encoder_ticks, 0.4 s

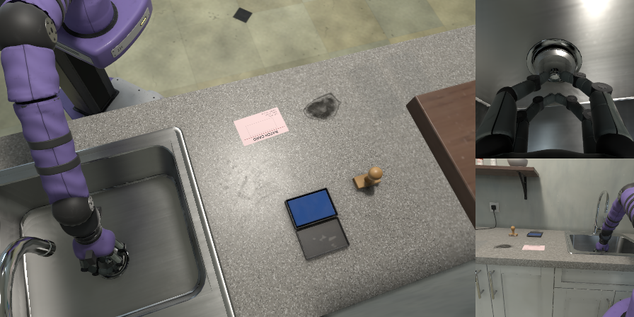R joints 55 62 3 73 -6 23 -86, 477 -564 778, 22 -31 -93, 81 59 0, 14, tips 18 -15 146, 18 16 146, -18 6 142, -18 -6 142. Torso joints 523. Camera 756 -500 1705, -12 36 -93, 89 46 6
2675,2752,2080,2873,1981,2315,1074,14,18,-15,146,18,16,146,-18,6,142,-18,-6,142,523

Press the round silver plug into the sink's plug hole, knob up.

2675,2766,2080,2867,1980,2308,1075,0,18,-2,141,18,-3,139,-18,-3,138,-18,3,138,523
